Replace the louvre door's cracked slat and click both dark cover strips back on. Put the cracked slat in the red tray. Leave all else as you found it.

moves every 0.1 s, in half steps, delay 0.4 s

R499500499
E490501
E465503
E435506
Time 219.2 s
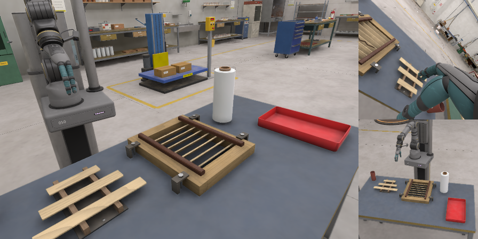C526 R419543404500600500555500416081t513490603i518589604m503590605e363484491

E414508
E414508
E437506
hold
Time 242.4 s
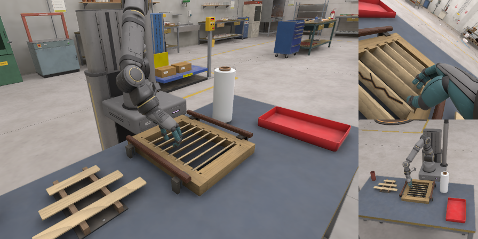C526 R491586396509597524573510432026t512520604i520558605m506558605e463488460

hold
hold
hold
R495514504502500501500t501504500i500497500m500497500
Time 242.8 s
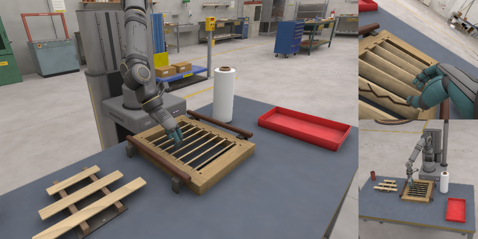C526 R493587398513596525557513419026t512520604i520558605m506558605e462487464

R490528508503500502500t501506500i500495500m500495500
R485536512i500494500m500495500
R484532513503500502500t500505500i500494500m500495500
R485528514503498502500t500504500i500494500m500495500
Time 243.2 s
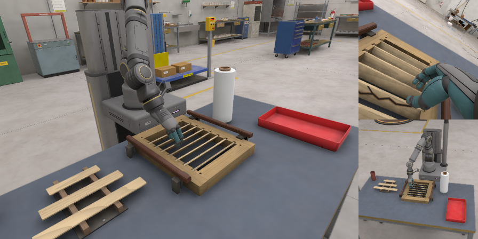C526 R493587398514596525555513417026t512520604i520558605m506558605e461487464

R487524513503498502500t500504500i500494500m500495500
R493516507505498503500t500504500i500494500m500494500
R496508502507498504500t500504500i500494500m500494500
R501502498508498506500t500504500i500499499m500498499
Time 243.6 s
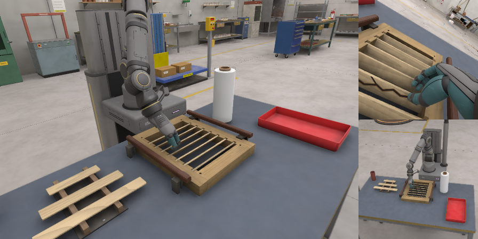C526 R490593401512596527554516418013t513526604i520551606m506552605e463487462

R501500498510498507500t500503499i499496498m500498498
R501500498508498506500t501510496i498494497m499495497
R502498497508498503500t501515494i497491497m499492496
R504492493508498503500m499492496
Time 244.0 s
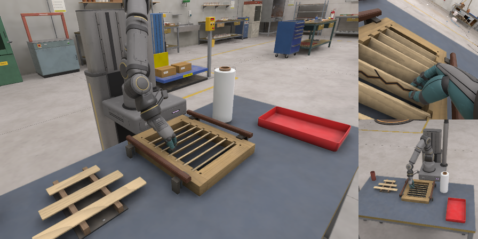C526 R489595402510595530555520419004t513530605i521547607m506547606e464488460

R510486490509496504500i498491496e519506496
R513480485513496509500
R515478481518494512500t502514494
R513480480521494515500i498492497
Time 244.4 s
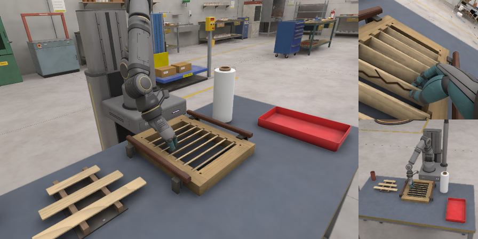C526 R489595402507593535555525421002t513532604i520546606m505546605e466489459

R514480483523494513500
R514474483518496510500
R516466484510496507500
R504452493505498503500
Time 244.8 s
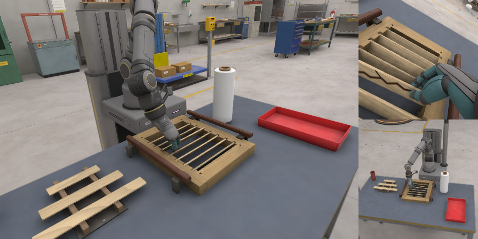C526 R491592400501590543556535425001t513532604i520545605m505546605e470490458

R493442507
R485444514
R485456514
R492474509
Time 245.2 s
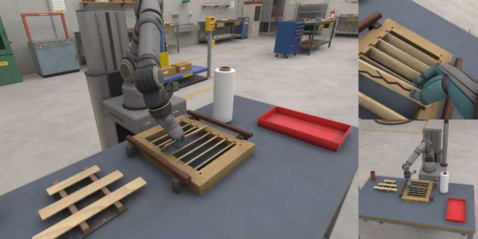C526 R494587397494586551556546431001t513532604i520545605m505545605e474493455

hold
R499496502
hold
hold
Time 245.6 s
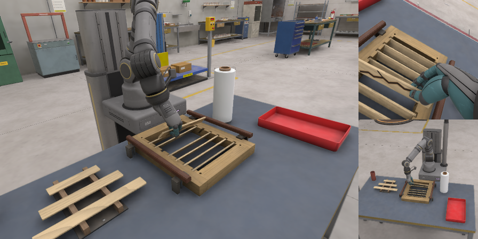C526 R491578399494585552556546431001t513532604i520545605m505545604e470490460

R518498502501506498500
R539496507501514498500
R569492513501526498500
R591488519502534497500
R606486522502542497500
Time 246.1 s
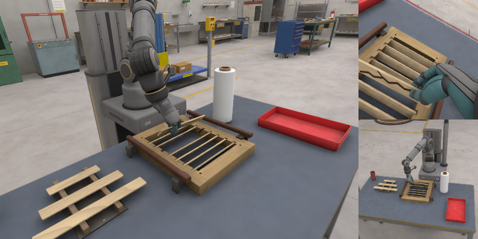C526 R491577400494585552556546431001t513532604i520545605m505545604e469489461

R614486524502544497500
R616488525502546497500
R616488528503546495500
R616490533503546495500e536508529
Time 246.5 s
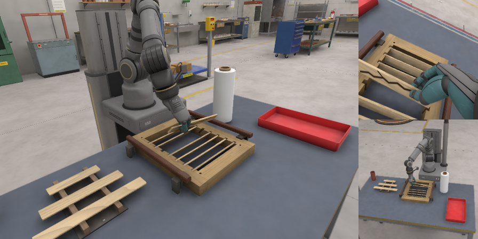C526 R502576402502585553547546425001t513532604i520545605m505545604e470489463

R614492539503546495500
R612494545503546495500
R610498548501546496500
R609500553502546497500t501514495i498491497m500494498
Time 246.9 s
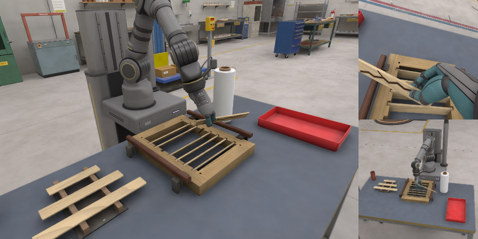C526 R522574406517584552525547415001t513532604i520545605m505545604e474489467

R610500555502546494500
R608502559503548495500
R605504559503548495500
R601508564503546495500
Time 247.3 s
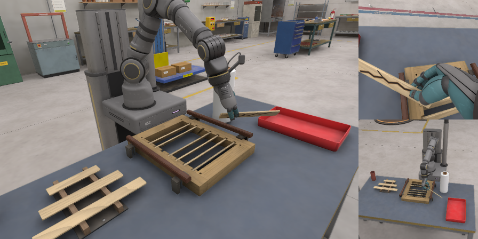C526 R543573414533583546502548412001t513532604i520545605m505545604e481491473

R598514569503546495500e559554555
R596518572501546496500
R594522576501546496500
R592524577503546495500
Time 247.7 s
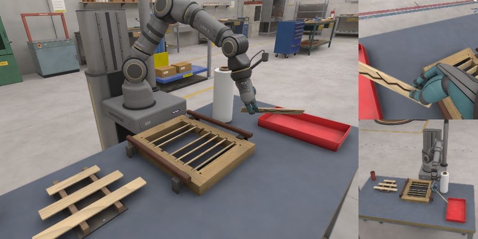C526 R563573423546581536479549416001t512532604i520545606m506545605e490496480

R588524577503544495500
R578522570503540495500
R568520561502534497500
R552514545502526497500
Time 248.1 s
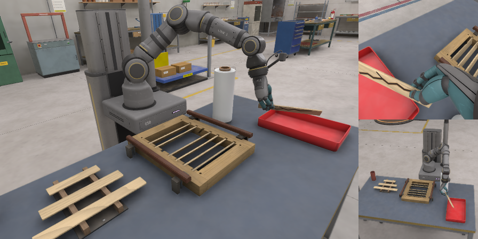C526 R580576436556580522457551425001t512532604i520545606m506545605e501507490

R536510529501518498500
R518504517501510498500
hold
hold
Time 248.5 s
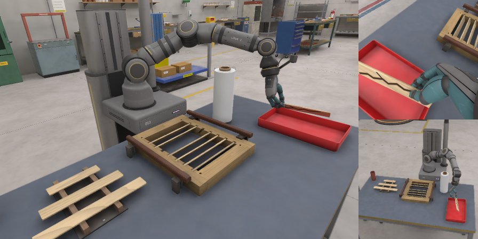C526 R595580448562578508441553439001t512532604i520545606m506545605e509520493

hold
R500518500501502498500
R500536500
R499552502503504499500
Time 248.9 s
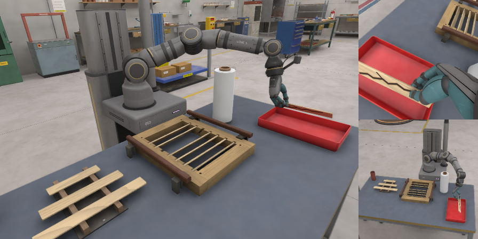C526 R600582452563578503437553444001t512532604i520545606m506545605e512526492

R499554502502504501500
R497546501502504501500
R497536501
R497526501500502500500
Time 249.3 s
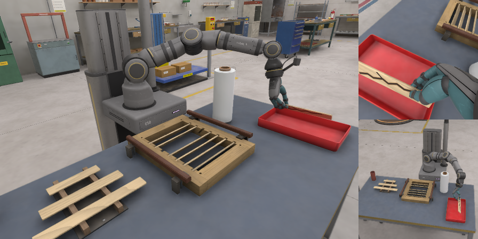C526 R600585453563578503436554445001t512532604i520545606m506545605e512527492

R500520500
R501512498
R499506497
hold
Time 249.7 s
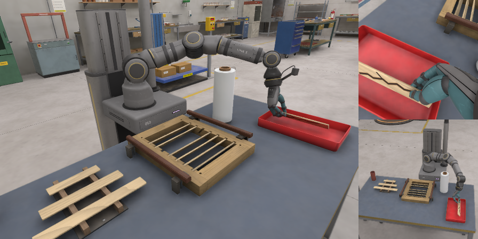C526 R600593453563578503435554447001t512532604i520545606m506545605e513530492

hold
hold
R493498496t501508498i499496499m499497499
R490496490t501500500i500499500m500499500
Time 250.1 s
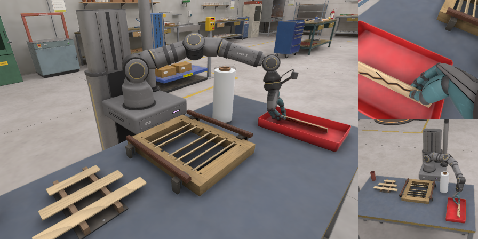C526 R600596453563578502435554447001t512532604i520545606m506545605e513532492

R486496485t500499500i500501500m500501500
R486496485t500499500i500502500m500502500
R486494485t500499499m500503499
R487488487t500498500i500503500m500503500
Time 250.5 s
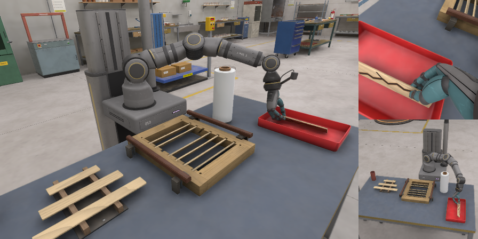C526 R600596453563578502435554447002t512531604i520545606m505545605e513531492

R489472488t500492500i500510500m500509500
R491452492t500486500i500515499m500514500
R490436493t500487500i500514499m500513500
R487426491500498500500t500492500
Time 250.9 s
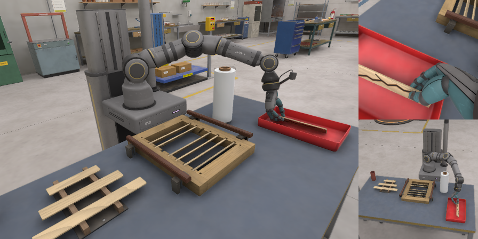C526 R597595450563578502435554447006t513529604i520547606m506548605e512529493

R475426483502492501500t500497500e479458503
R463432472501484503500
R448444462499480504500
R440454460499480504500
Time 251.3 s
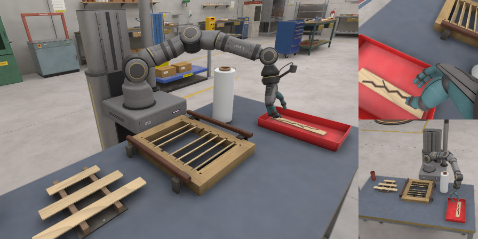C526 R596587449563578502435554447032t512516604i520561605m506562605e511525493

R443470463501480506500
R449484465501478506500
R440494457500474507500
R422496444500470507500
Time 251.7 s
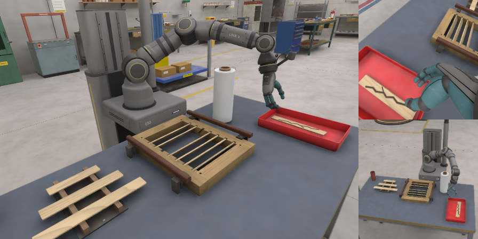C526 R589576444561579508439553441036t512515604i520564605m506563605e506516494

R402498434500466507500
R393498430500464507500
R390500427500462507500
R388500426500462507500
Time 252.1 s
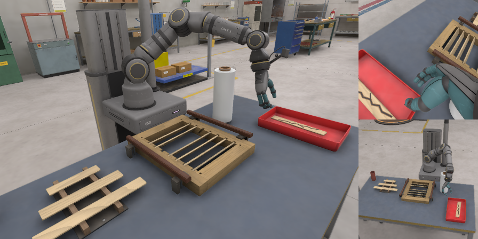C526 R580573439558580515445552434036t512515604i520564605m506563605e501508492

R388500426499462509500
R390498427500462510500e459472457
R391498426500462510500e463478458
R391498426502462508500e469484457
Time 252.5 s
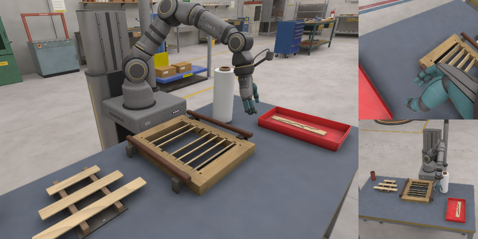C526 R560573426549583528461550423036t512515604i520564605m506563605e492498486

R391498426500460507500
R390498427499460509500
R390500427499460509500
R390500427499462509500
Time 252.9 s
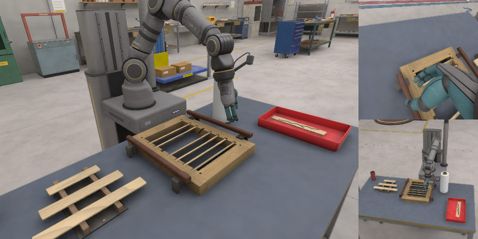C526 R540573413536585538477548415036t512515604i520564605m506563605e484492478

R391500426500462507500
R393500427500462507500
R391500429500462507500
R391500429500462510500
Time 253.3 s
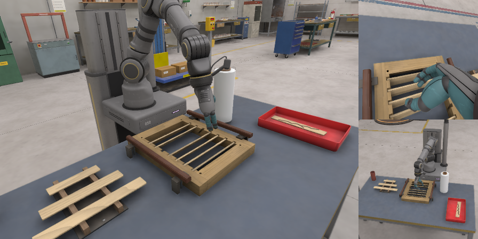C526 R520573401522586545496547412036t512515604i520564605m506563605e478490470

R391498429500460510500
R391500429499460509500
R390500430500460507500e489532434
R390500430500462507500
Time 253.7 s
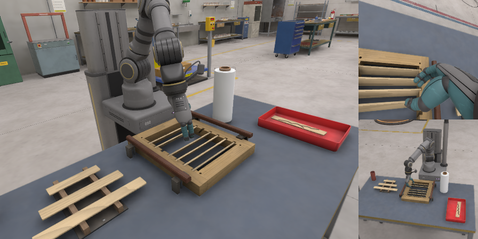C526 R500573388508587549514547413036t512515604i520564605m506563605e477492461

R392500431499462509500
R398500433499462509500
R416502445500464507500
R433504457500466507500
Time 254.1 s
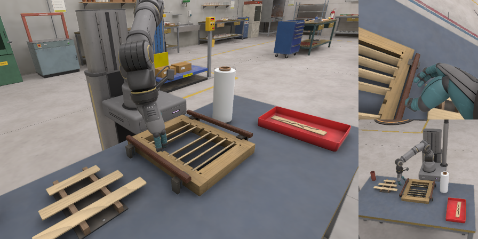C526 R483573377493587549530548418036t512515604i520564605m506563605e475496450

R434508458500470507500
R424512451498476506500
R417518448499478504500
R420520450499480504500
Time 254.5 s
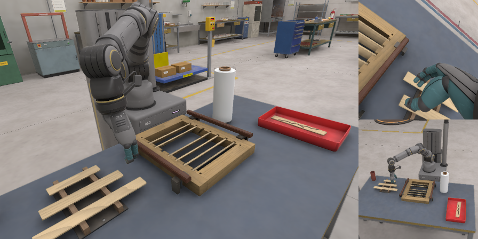C526 R463573364476586545547551428036t512515604i520564605m506563605e470503438

R439518461501482503500
R458514474501486503500
R479508485499492502500
R492504494
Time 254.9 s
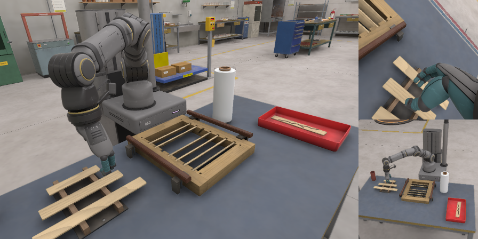C526 R449575356467585540556552436036t512515604i520564605m506563605e464510429

hold
R500500500
hold
R500502500
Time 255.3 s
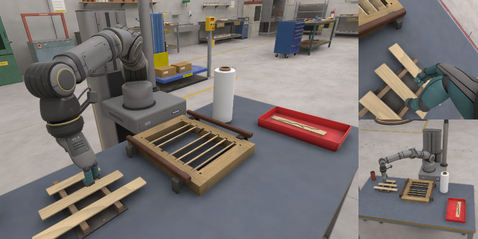C526 R442577351463585538560553440036t512515604i520564605m506563605e458518423

R496520499
R492542502500502500500
R489556502
R491556503500502500500
R491552506
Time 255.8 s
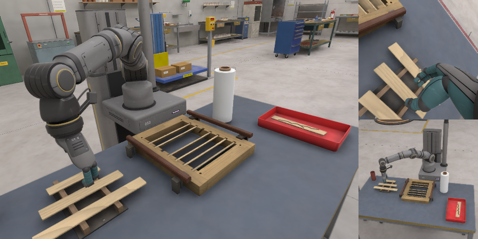C526 R442578351462585537560553440036t512515604i520564605m506563605e458518423

R493548507
R490540510e508506498
R489530512
R488520514
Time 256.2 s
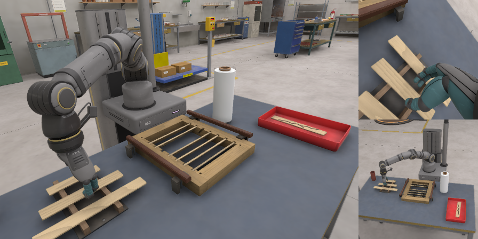C526 R440586352463585538559553439036t512515604i520564605m506563605e458519422

R485512514
R490508510m500501500
hold
hold
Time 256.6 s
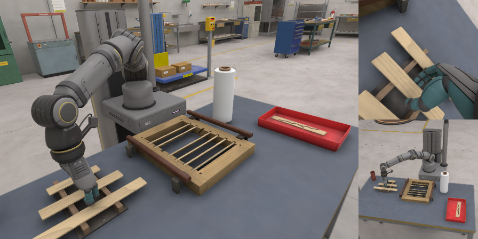C526 R438594354463585538559553439036t512515604i520564605m506563605e459520422

hold
R501496498t500503500i500498500m500497500
R501494498t500505500i500496500m500495500
R501492498i500496500m500495500
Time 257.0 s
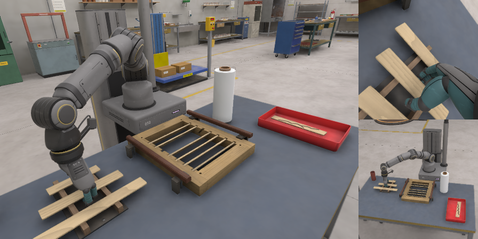C526 R437595355463585538559553439036t512515604i520564605m506564605e459519423

R500490500t500504500i500496500m500495500
R500490500t500504500i500496500m500495500
R501490498i500496500m500495500
R501490498t500504500i500496500m500495500
R501490498t500504500i500496500m500495500
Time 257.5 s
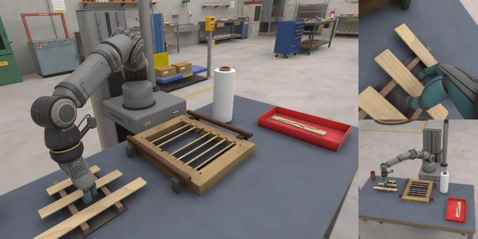C526 R437594355463585538559553439028t513519604i520560605m506559605e459519423

R501492498t500504500i500496500m500494500
R501492498t500504500i500496500m500494500
Rt500504500i500496500m500494500
R500492500t500504500i500496500m500494499
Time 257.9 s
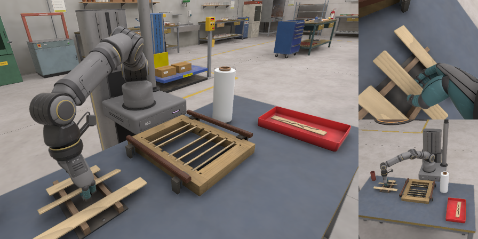C526 R437593355463585538559553439019t513523604i520555605m506553605e459519423

R499478502t500504500i500495500m500495499
R498460503t500504500i500495500
R489446512t500504500i500495500m500498500
R481442521t500505500i500495500
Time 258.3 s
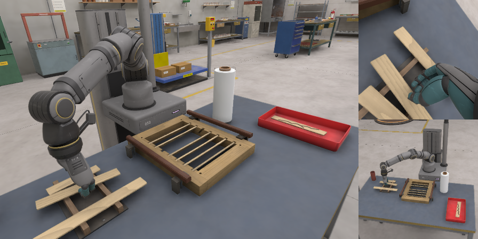C526 R437592355463585538559553439009t513527604i520551605m506547606e459519423

R479448524t500505500
R481462521t500502500i500498500
R488478514t500506498i499496499m499497499
Rt500505498
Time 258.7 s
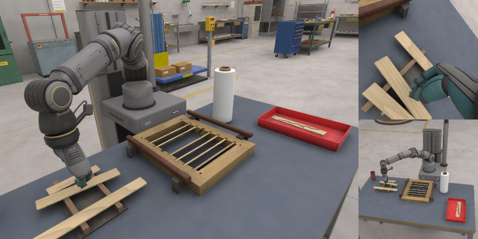C526 R436586355463585538559553439000t513532604i520546605m506542605e459516424

Rm500498499
Rm500498499
hold
hold
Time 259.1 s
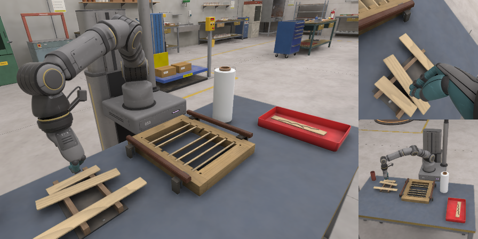C526 R433579359463585538559553439000t513535605i520542606m505542605e458511428

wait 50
R501500498502502501500
R504510493505506503500t500502499i500501500m500501500
R508520488510512510500t500492500i502510501m500510501
R511530483515518513500t500483500i501519500m500516500
R513536480519520515500t500482500i501520501m500520500
R510536485515516513500i500515499
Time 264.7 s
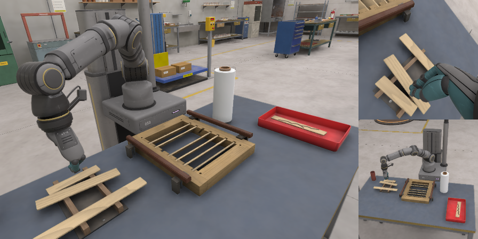C526 R433579359463584539559554439000t513535604i520541605m505541605e458511428

R508534491510512510500i499508499
R505534496505506506500
R501536498
R498534503
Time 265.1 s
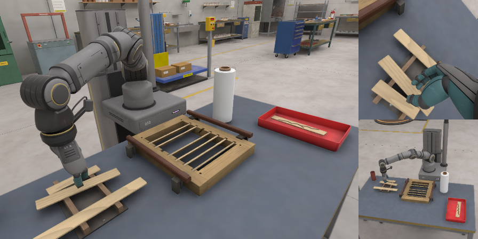C526 R435584356461577550548563439027t513519605i521558607m506559605e458519423

R496530507
R493522510
R491518513
R490510515
